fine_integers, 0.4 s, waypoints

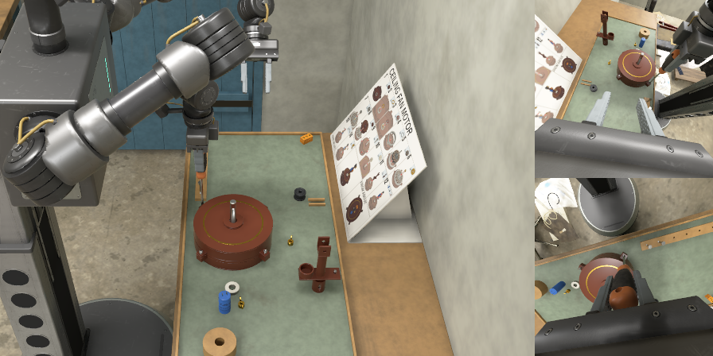R 326 58 211, 0 -1 -100, 4 100 -1, 33. L 462 244 289, 1 -71 -71, -100 -1 0, 46. Base. Camera 405 -1148 1294, 5 73 -69, 100 -4 4
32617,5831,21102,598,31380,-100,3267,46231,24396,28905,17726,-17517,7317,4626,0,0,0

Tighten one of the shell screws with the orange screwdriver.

32623,5878,20800,9158,30020,-68,39,46245,24401,28902,17727,-17517,7315,4626,0,1,1
